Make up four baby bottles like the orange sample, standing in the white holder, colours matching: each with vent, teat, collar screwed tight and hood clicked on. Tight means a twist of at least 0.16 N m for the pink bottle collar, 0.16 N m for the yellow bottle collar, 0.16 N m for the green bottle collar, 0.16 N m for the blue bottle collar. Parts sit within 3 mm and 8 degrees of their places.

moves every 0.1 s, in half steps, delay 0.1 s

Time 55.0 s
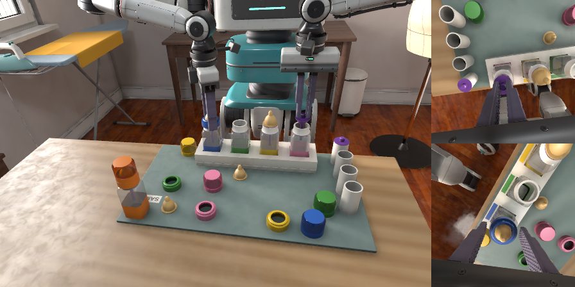C534 R490602432500600500520500402065e422515459 L553596420500600501402500520012e626513411

R500498500500456500500 L500522500
R500500500500416500500
R500500500500398500500e500500500
R500500500500394500500
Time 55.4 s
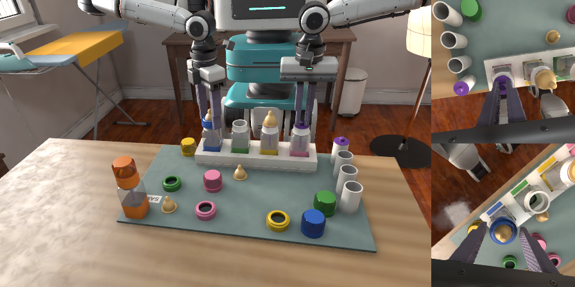C534 R490602432500600500558500419065e422516459 L553600420500600500402500520012e625516410

R500500500500392500500
R500500500500394500500e500500500
R499500498498394501500
R500500500498394501500
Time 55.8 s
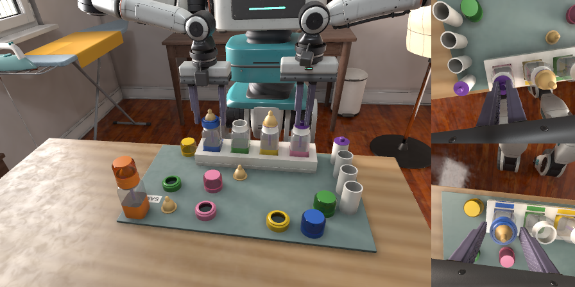C534 R490602432500600500599500486065e422516459 L553600420500600500402500520012e625516410

R500500500500394500500
R500500500500394500500e500498500
R500500500500394500500
R500500500500392500500 L500502500
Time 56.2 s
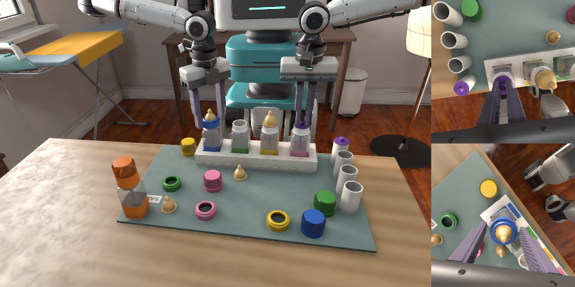C534 R490602432500600500579500561065e421517459 L553599420500600500402500520012e625516410

R500500500500392500500
R500500500500394500500e502498499
R500500500500394500500
R500500500500394500500
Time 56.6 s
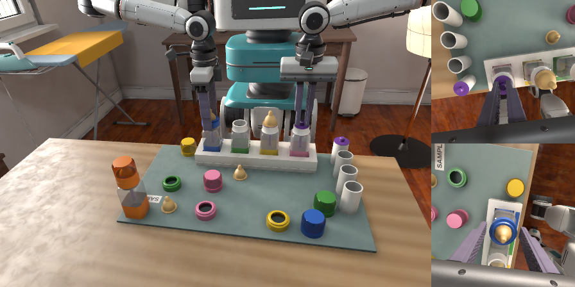C534 R490602432500600500510500600065e421517459 L552600420500600500402500520012e625516410

R500500500500394500500
R500500500500394500500e500498500
R500500500500394500500
R500500500501394502500
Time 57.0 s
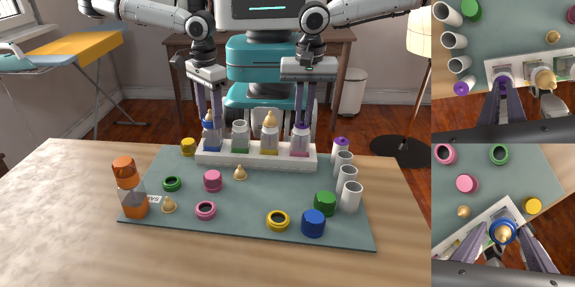C534 R490602432500600500435500576065e421518459 L553600420500600500402500520012e625516410

R500500500501394502500
R500500500500394500500e500498500
R500500500500394500500
R500500500500394500500
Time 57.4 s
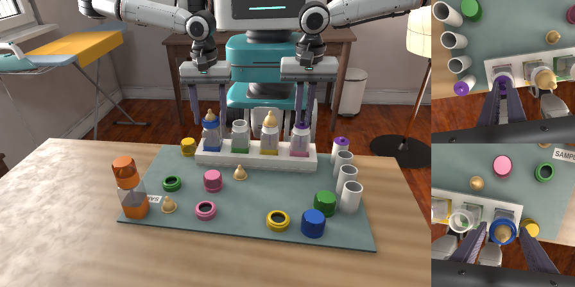C534 R490602432500600500400500506065e421518458 L553600420500600500402500520012e625516410

R500500500500392500500
R500500500500400500500e500498500
R500500500500438500500
hold
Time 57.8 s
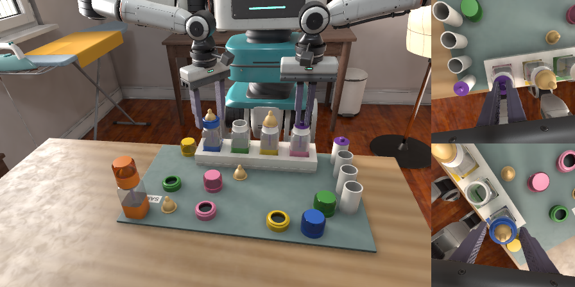C534 R490602432500600500422500437065e421518458 L553600420500600500402500520012e625516410

hold
R500500500500500500460
R500500500500500500460
R500500500500500500460
R500500500500500500460
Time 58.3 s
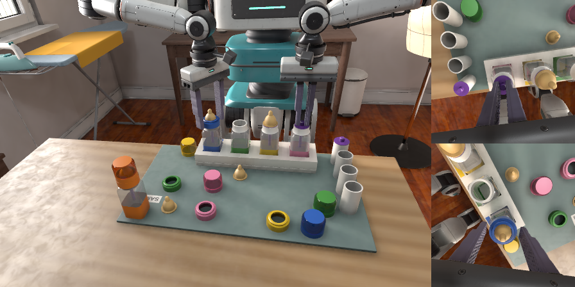C534 R490602432500600500425500434064e421518458 L553600420500600500402500520012e625516410

R500500500500500500490
R500500500500500500490
R500500500500500500490
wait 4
R500500500500546500500 L500502500500500500514
R500502500500590500500
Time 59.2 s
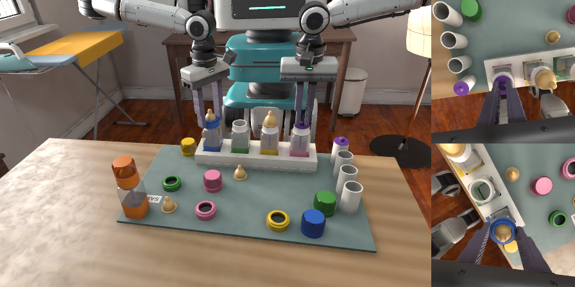C534 R490602432500600500425500434051e421518458 L553600420500600500402500520012e625516410

R500502500500606500500e502496499
R500502500500606500500
R500502500500606500500 L500500500
R500502500500606500500 L500496500
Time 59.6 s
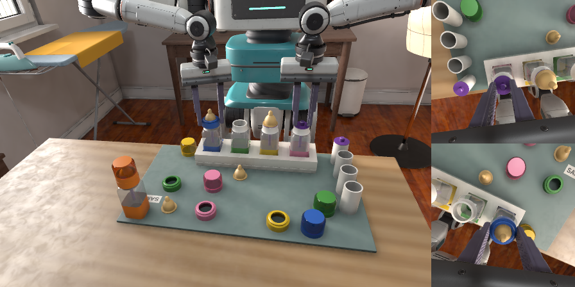C534 R490602432500600500400500501051e421518458 L553600420500600500402500520026e625516410

R500502500500606500500e500494500 L502480499
R500502500500608500500 L510464499
R500502500500608500500 L534464496e541478521
R500502500500606500500 L561480495500500500503
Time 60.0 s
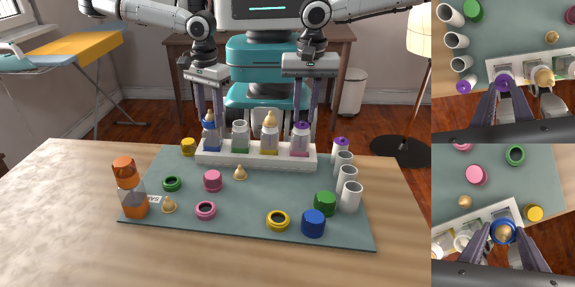C534 R490602432500600500432500573051e421518458 L554596420500600500402500520026e627514411

R500502500500606500500 L576510495
R500502500500606500500e500498500 L577538494499500498504
R500502500500606500500 L573550494
R500502500500606500500 L569552493
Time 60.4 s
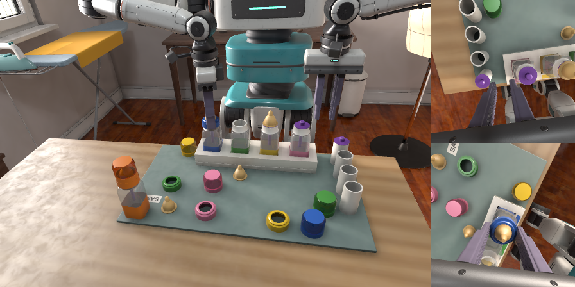C534 R490602432500600500505500600051e421518458 L568597419500600500402500520030e643516419

R500502500500606500500e500498500 L553546495
R498502501500608500500 L533534499
R498502501500608500500e502494499 L516518499
R500502500500606500500
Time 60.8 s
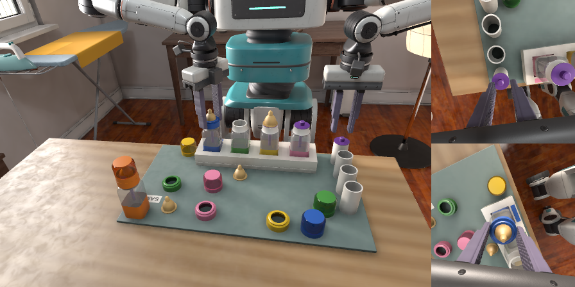C534 R490602432500600500576500566051e422517458 L580607418500600500402500520030e653522426

R500502500500606500500
R500502500500606500500
R500502500500606500500e502496499
R500502500500606500500
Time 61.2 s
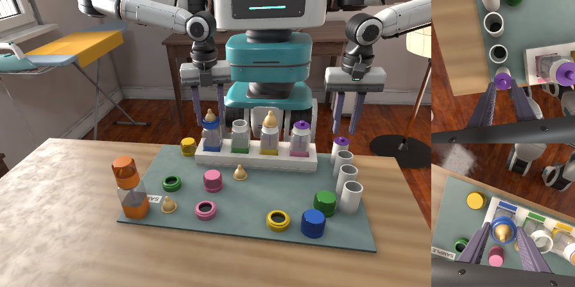C534 R490602432500600500600500491051e422517458 L581607418500600500402500520030e653523427

R500502500500608500500
R500502500500608500500e500496500
R500502500500606500500
R500502500500598500500
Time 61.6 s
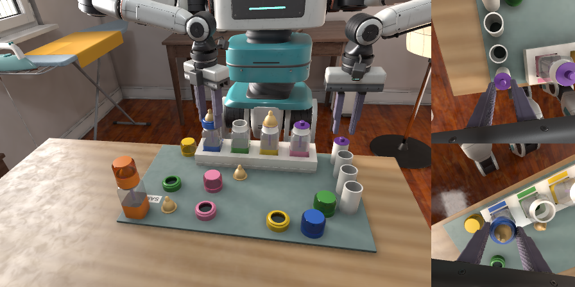C534 R490602432500600500562500422051e422516458 L581607418500600500402500520030e653523427

R500502500500562500500
R500502500500522500500
hold
hold
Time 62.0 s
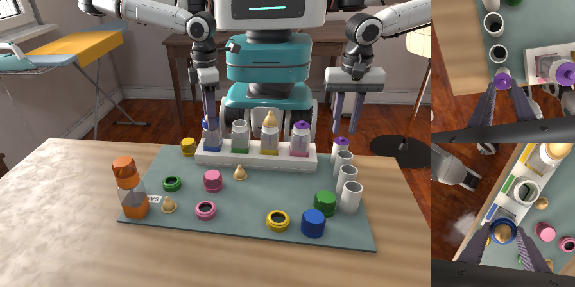C534 R490602432500600500519500402051e422516458 L581607418500600500402500520030e653523427

R500502500500500500514 L500512500
L502524499
L502528499
L500526500500500500470
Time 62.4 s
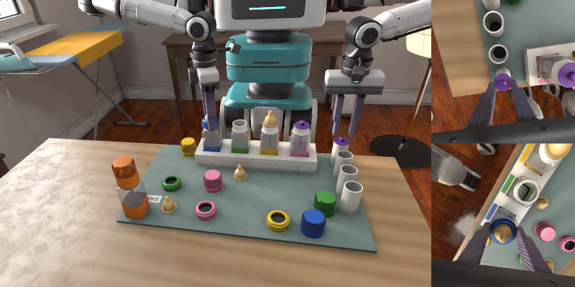C534 R490602432500600500519500402051e422516458 L581610418500600500402500520030e653524426

L500518500
R500500500500492500500
R500498500500458500500
R500498500500420500500e500496500
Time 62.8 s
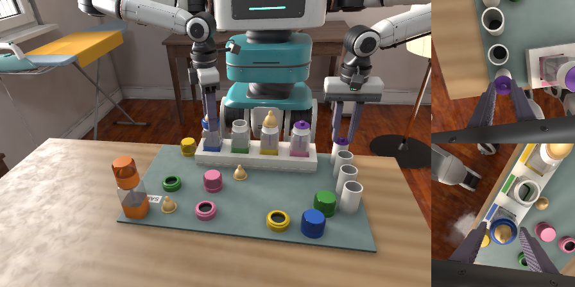C534 R490603432500600500521500402065e422516458 L581614418500600500402500520019e652526426

R500500500500404500500
R502500499500402500500
R500500500500402500500 L500502500
R499500498499400498500e501500502
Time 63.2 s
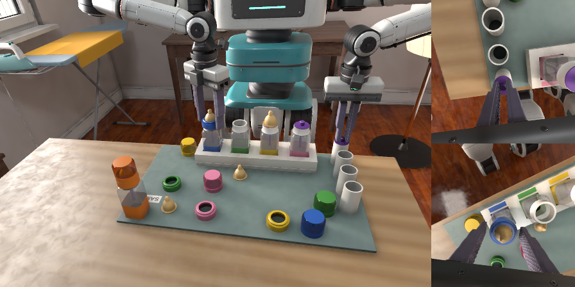C534 R490603433500600500577500436065e422517458 L581614418500600500402500520012e652525426

R500500500499400498500
R500500500500402500500
R500500500500402500500
R500500500500402500500e500496500
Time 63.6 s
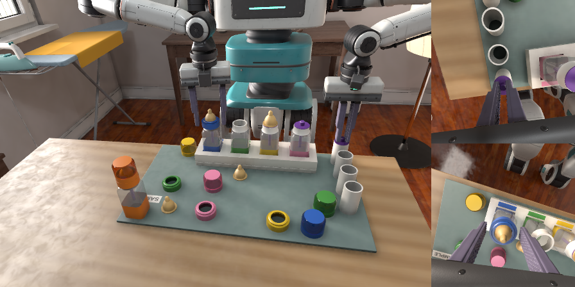C534 R490602432500600500600500505065e421517458 L581614418500600500402500520012e653526426

R500500500500402500500
R500500500500400500500
R500500500500400500500
R500500500500408500500e500500500
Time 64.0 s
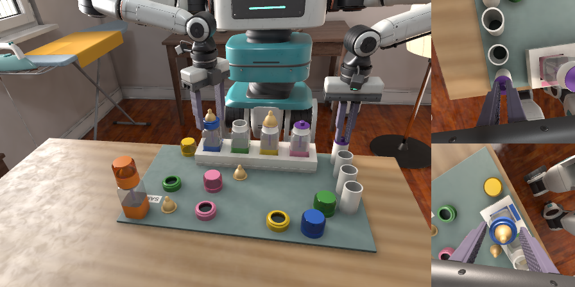C534 R490602432500600500569500572065e422517458 L581614418500600500402500520012e652525426

R500500500500444500500
R500500500500480500500
hold
R500500500500500500460
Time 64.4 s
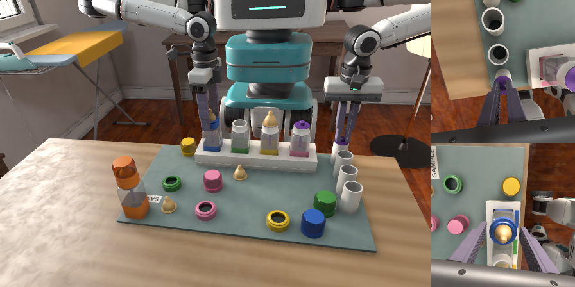C534 R490602432500600500532500595065e422517458 L581614418500600500402500520012e653526426

R500500500500502500460
R500500500500502500460
hold
R500500500500500500460
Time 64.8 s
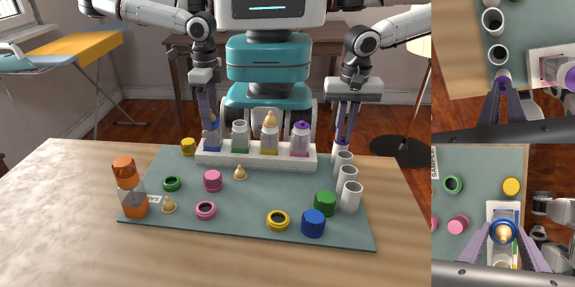C534 R490602432500600500532500595052e422517458 L581614418500600500402500520012e653526426

R500500500500500500490
R500500500500500500490
R500500500500500500490
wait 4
R500500500500540500500
R500500500500580500500
R500502500500594500500e500496500
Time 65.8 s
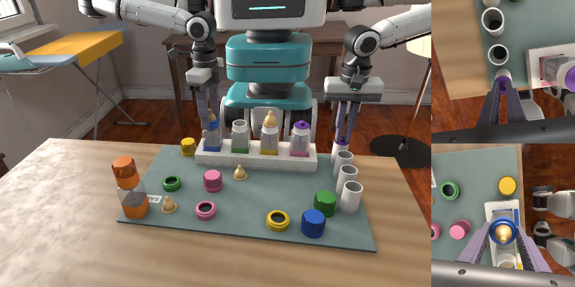C534 R490602432500600500551500586052e422517458 L581614418500600500402500520012e653526426

R500502500500594500500
R500502500500594500500
R500502500500594500500e500498500
R500502500500596500500
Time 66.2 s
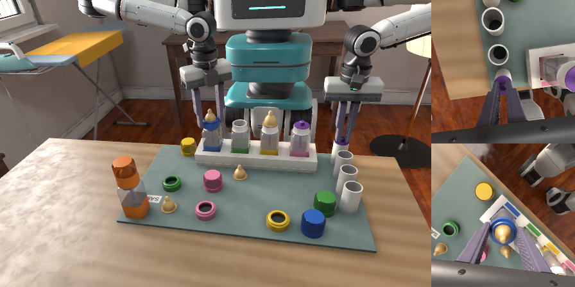C534 R490602432500600500595500532052e422517458 L581614418500600500402500520012e652525426

R500502500500596500500
R500502500500594500500e502496499
R500502500500592500500
R500502500500584500500
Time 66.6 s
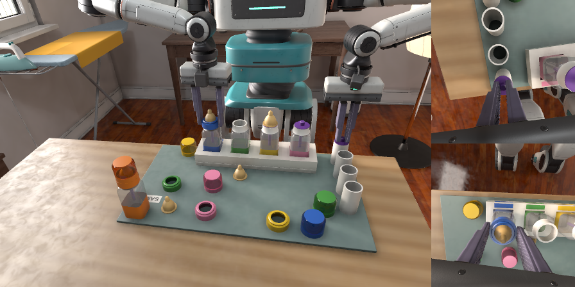C534 R490603432500600500592500462052e422517458 L581614418500600500402500520012e653526426

R500502500500572500500
R499500498500556500500
R499500498500540500500
R500500500500522500500
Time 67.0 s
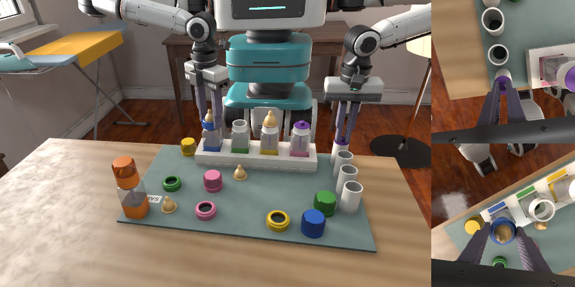C534 R490603432500600500564500423052e422517458 L581614418500600500402500520012e653526426

hold
hold
R500500500500508500513 L500476500e503484503
L498448501e502472506
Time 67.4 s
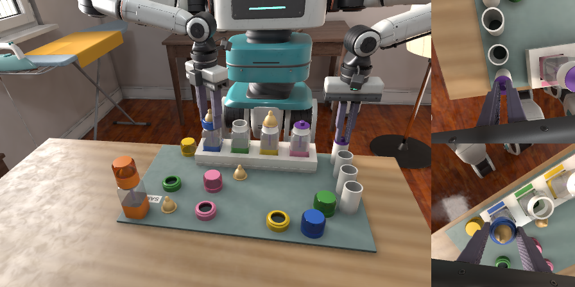C534 R490603432500600500562500421052e422517458 L581613418500600500402500520012e653526426

L494420500e507466509
L486404502e497460503
L470402504e483452490
R500498500 L454408507502500499500e462450477
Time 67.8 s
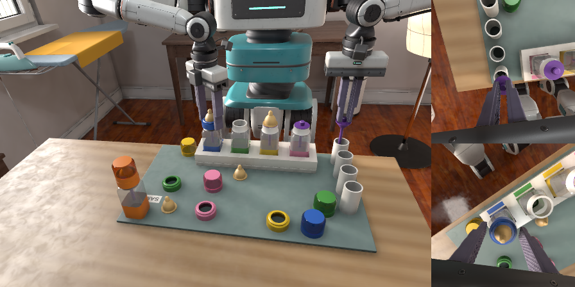C534 R490603432500600500559500420065e422517458 L579595418500600499402500520012e653518427

R498474499 L436418510e443448466
R496450495500492500500 L420432512e426448459
R488446479500458500500 L409448516e411452457
R478456459500422500500 L402460515e404460461
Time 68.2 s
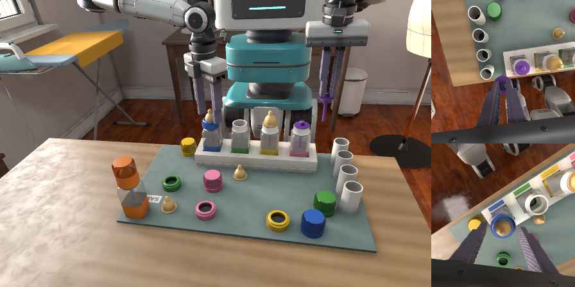C534 R489595431500600500564500423065e421514459 L564578420501600500402501520012e641507421

R470484446500402500500 L398468515e399466468
R466508439500392500496 L398470515e400468477
R464520440500386500500 L398470515e400472485
R466522439498386501492 L398474515e400476491
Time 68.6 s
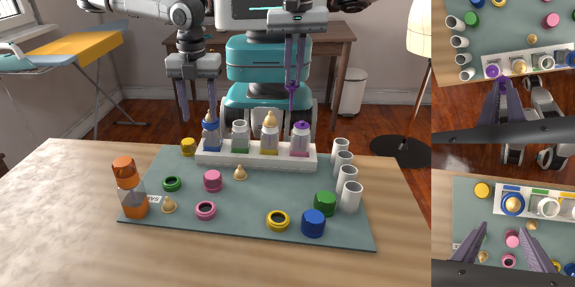C534 R483593419500600501599500488065e420515460 L542571423501600500402501520012e618498413

R466522439498386501500 L396482515e399484498
R466522439498386501496 L399494517e401492501
R466522439498386499500 L408522514e409508501
R466522439498386499495 L422548512e423522499
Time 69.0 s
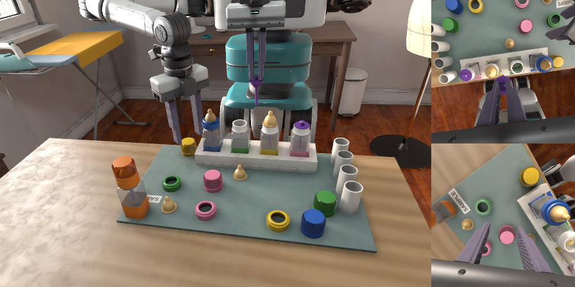C534 R475598406500600500574500567052e421519458 L520568427501600500402501520012e595495412

R466522439498386501500 L452560506e451528495
R466522439499386502500 L482554501e479524493
R468520440498388501500 L496532499
R469522442500392500500
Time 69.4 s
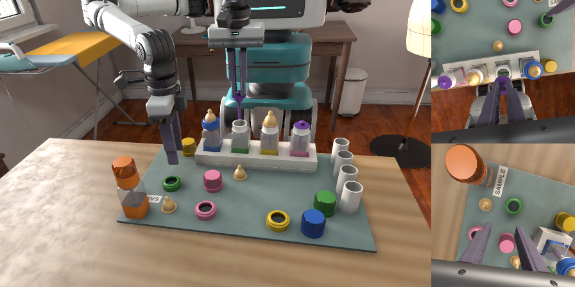C534 R468603393500600501498499600048e424523454 L511580428501600500402501520012e583499412

R468540445498396501500
R471560450498404501500 L502500499
R480566468498438501500
R494558485498474501500e510522493
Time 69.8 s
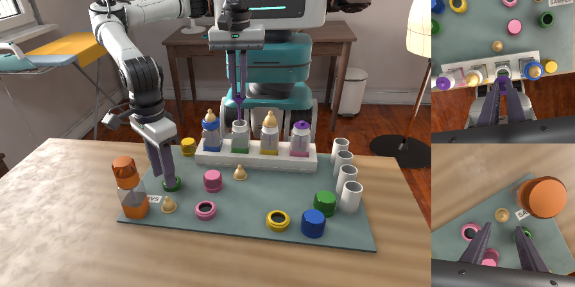C534 R461613382501600501432500573048e430530448 L511580428500600500402500520012e583500412

R499536498
hold
R500500500498500501500
hold
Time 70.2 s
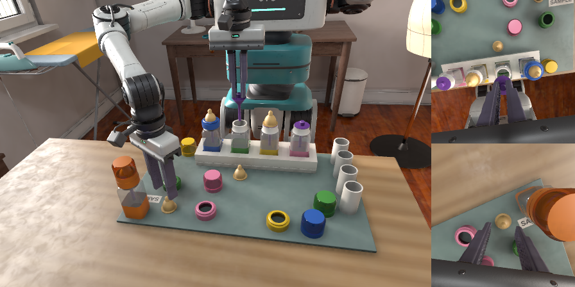C534 R461619381500600500428500569047e431533447 L511580428500600500402500520012e583501412

R498502501 L500504500
R500520500 L500522500
R500544500 L500546500
R499558498 L500568500
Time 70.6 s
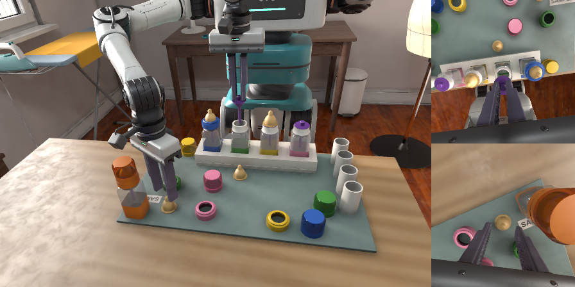C534 R461622381500600500428500569047e431534447 L511583428500600500402500520012e583502411

R499556498 L500578500
R500536500 L500566500
L500546500
L500524500
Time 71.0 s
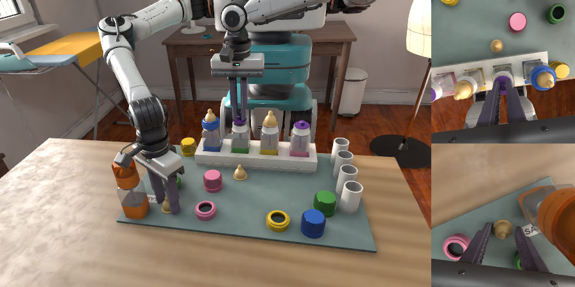C534 R461632381500600500428500569047e433540446 L511598428500600500402500520012e581509409

hold
hold
hold
L500502500500500500515
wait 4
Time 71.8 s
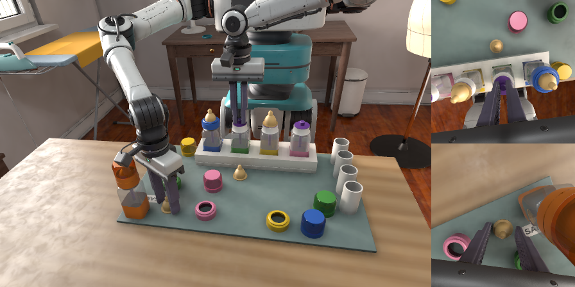C534 R461632381500600500428500569047e433540446 L511600428500600500402500520012e580511409

hold
R500502500500500500476
hold
hold
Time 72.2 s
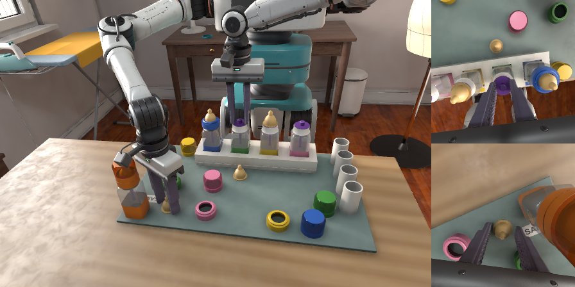C534 R461632381500600500428500569047e433540446 L511600428500600500402500520027e580511409

hold
L499488498
L501468496500496500500
L506460477500484500500
